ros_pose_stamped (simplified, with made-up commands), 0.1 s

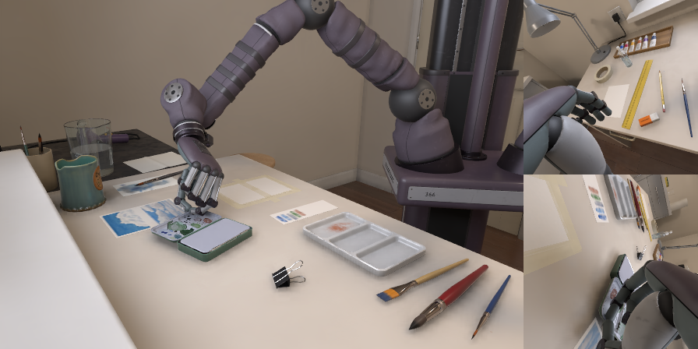R 470 -670 8, 43 -25 -87, 49 87 -1, 0, tips 17 33 121, 18 45 123, 7 36 70, -9 34 62, -22 34 55. L 564 -28 205, 0 0 -100, -100 0 0, 114, tips 15 24 137, 21 -109 141, 4 -109 141, -13 -110 136, -28 -111 118. Camera 1138 -419 338, -93 -15 -33, -16 99 0
right_pose: {position: {x: 0.4698, y: -0.6697, z: 0.0082}, orientation: {x: 0.241, y: 0.935, z: -0.069, w: 0.250}}
right_gripper: {position: 0.0000}
right_thumb: {thumb_x: 0.0166, thumb_y: 0.0329, thumb_z: 0.1213}
right_index: {index_x: 0.0178, index_y: 0.0454, index_z: 0.1225}
right_middle: {middle_x: 0.0070, middle_y: 0.0363, middle_z: 0.0699}
right_ring: {ring_x: -0.0086, ring_y: 0.0342, ring_z: 0.0615}
right_little: {little_x: -0.0221, little_y: 0.0340, little_z: 0.0553}
left_pose: {position: {x: 0.5640, y: -0.0285, z: 0.2053}, orientation: {x: -0.707, y: 0.707, z: 0.001, w: 0.000}}
left_gripper: {position: 0.1142}
left_thumb: {thumb_x: 0.0150, thumb_y: 0.0244, thumb_z: 0.1374}
left_index: {index_x: 0.0211, index_y: -0.1092, index_z: 0.1406}
left_middle: {middle_x: 0.0040, middle_y: -0.1093, middle_z: 0.1405}
left_ring: {ring_x: -0.0126, ring_y: -0.1100, ring_z: 0.1359}
left_little: {little_x: -0.0281, little_y: -0.1111, little_z: 0.1181}

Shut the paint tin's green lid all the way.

right_pose: {position: {x: 0.4698, y: -0.6691, z: 0.0185}, orientation: {x: 0.221, y: 0.937, z: -0.140, w: 0.232}}
right_thumb: {thumb_x: 0.0176, thumb_y: 0.0359, thumb_z: 0.1203}
right_index: {index_x: 0.0180, index_y: 0.0433, index_z: 0.1211}
right_middle: {middle_x: 0.0069, middle_y: 0.0362, middle_z: 0.0702}
right_ring: {ring_x: -0.0086, ring_y: 0.0351, ring_z: 0.0607}
right_little: {little_x: -0.0221, little_y: 0.0340, little_z: 0.0552}
left_pose: {position: {x: 0.5639, y: -0.0286, z: 0.2054}, orientation: {x: -0.707, y: 0.707, z: 0.000, w: 0.000}}
